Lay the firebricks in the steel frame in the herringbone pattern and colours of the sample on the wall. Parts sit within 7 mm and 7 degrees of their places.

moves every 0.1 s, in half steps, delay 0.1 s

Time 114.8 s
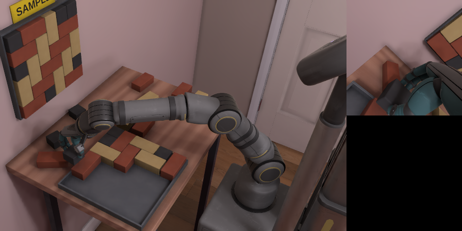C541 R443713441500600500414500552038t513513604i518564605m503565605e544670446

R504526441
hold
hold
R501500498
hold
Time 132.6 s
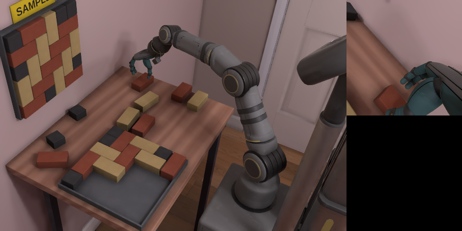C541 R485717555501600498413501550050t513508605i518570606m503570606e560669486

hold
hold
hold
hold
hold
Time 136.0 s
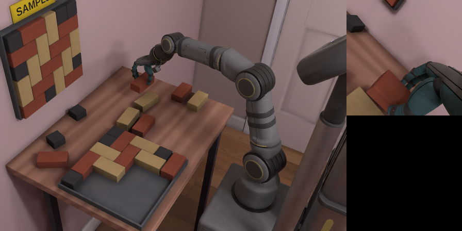C541 R487712532499600502416498554038t513514605i518564605m503565605e570658468

R506500355498496499500
R506498355
R506498355500496500500
R506498356500496500500
R506498356
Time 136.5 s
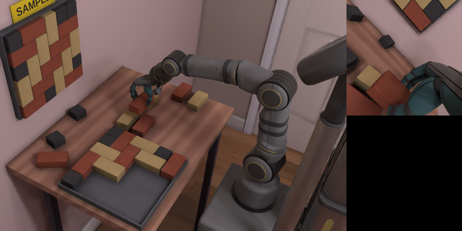C541 R488712503499600502415498552038t513514605i518564605m503565605e581655455

R506498356499496497500
R506498355499496497500
R506500355498496499500
R506500355498496499500
R507500357498496499500
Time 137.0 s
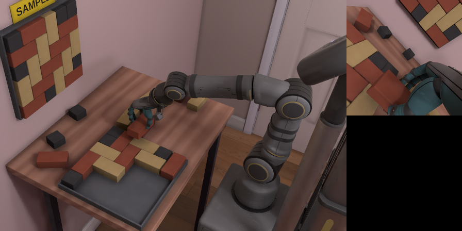C541 R489712474499600501413499550038t513514605i518564605m503565605e590655447

R506498356500494500500
R507502357
R506508361500496500500
R505520382
R504528410498498499500
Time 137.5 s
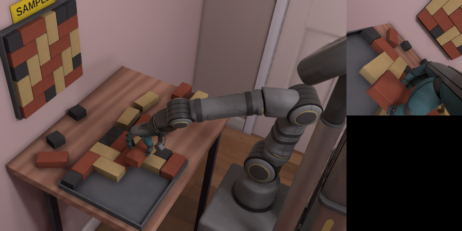C541 R490714447499600502412498547038t513514605i518564605m503565605e593656444

R502526444
hold
hold
hold
hold
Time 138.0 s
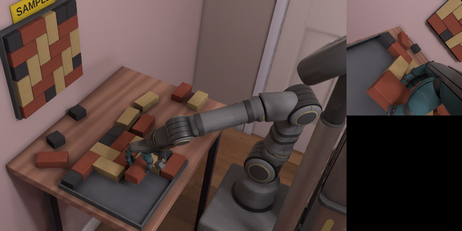C541 R491717440500600501412499547038t513514605i518564605m503565605e591656444

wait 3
R498498504
hold
hold
R498512506497498497500
R498526506496498494500
R498542506494498493500
R498548506
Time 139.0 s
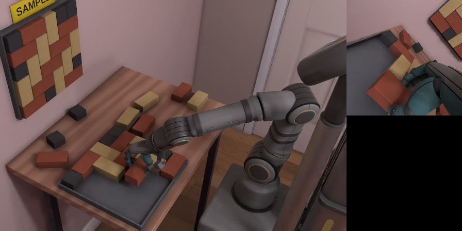C541 R490720440502600500411502546038t513514605i518564605m503565605e589655445

R501542507
R503532508
R503518508
hold
hold
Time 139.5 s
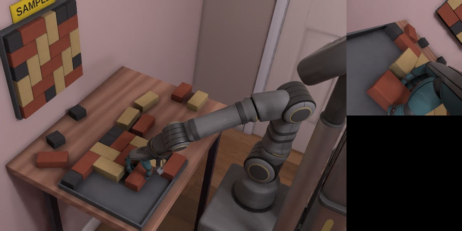C541 R491727441503600498411503546038t513514605i518564605m503565605e588655445

hold
Rt501520496i499488498m501493499
Rt500507499i500496499m500497499
Rt500499500i500501500m500501500
Rt500499500i500501500
Rt500498500i500502500m500502500
Rt500498500i500502500m500503500
Rt500495500i500505500m500505500
